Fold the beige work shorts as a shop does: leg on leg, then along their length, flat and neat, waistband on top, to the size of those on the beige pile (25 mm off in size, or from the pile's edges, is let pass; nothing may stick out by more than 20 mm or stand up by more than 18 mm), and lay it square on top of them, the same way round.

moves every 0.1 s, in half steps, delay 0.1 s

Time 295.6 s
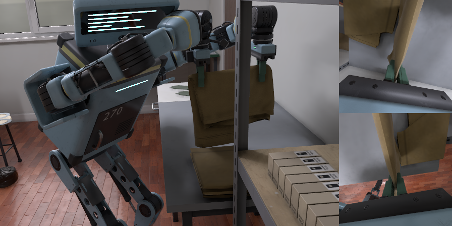C520 R525573525501600500511500401008e475535470 L578573532500600500488500599008e559542602

hold
hold
hold
hold
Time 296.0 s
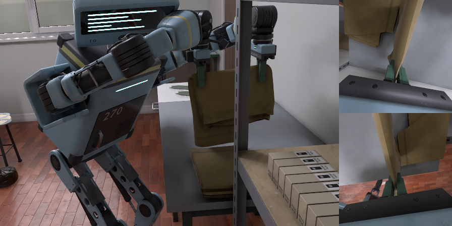C520 R525573525501600500511500401008e475535470 L578573532500600500488500599008e559542602

hold
hold
hold
hold
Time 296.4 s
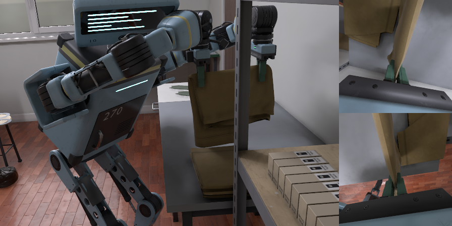C520 R525573525501600500511500401008e475535470 L578573532500600500488500599008e559542602

hold
hold
R497502492501500502500 L502502493503500500500
R496504485504500502500 L503504488
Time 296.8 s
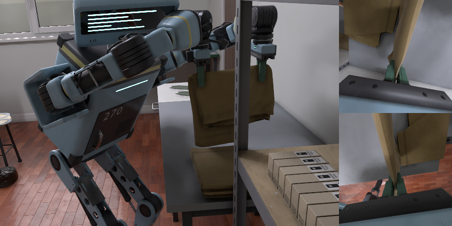C520 R525573525501600500511500401008e475535470 L578573532500600500488500599008e559542602

R497506482504498502500 L502506483504500499500
R498508481504498502500 L502508483504500499500
R497508480506498501500 L501510482504500499500
R497508477506498501500 L503510480506498501500
